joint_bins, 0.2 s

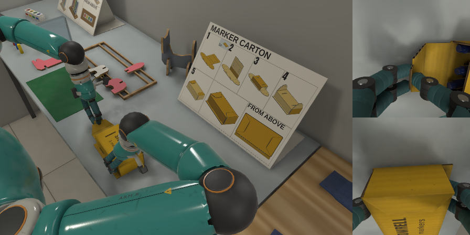R joints 131 72 -98 135 -87 48 96, 389 -53 27, 3 40 -92, -99 11 1, 80, tips 0 -52 145, 12 46 147, -12 46 146. L joints 108 82 -71 130 -78 70 -26, 411 146 32, -3 -28 -96, -12 -95 28, 0, tips 0 8 145, 12 -7 147, -12 -7 146. Torso joints 305. Base. Camera 158 -535 712, 47 52 -71, 74 -68 -1

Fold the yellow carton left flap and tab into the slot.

129 124 128 124 133 132 126 132 128 128 128 128 128 128 128 128 128 137 113 123 128 116 149 148 0 128 128 128 128 128 128 128 128 128 128 128 128 128
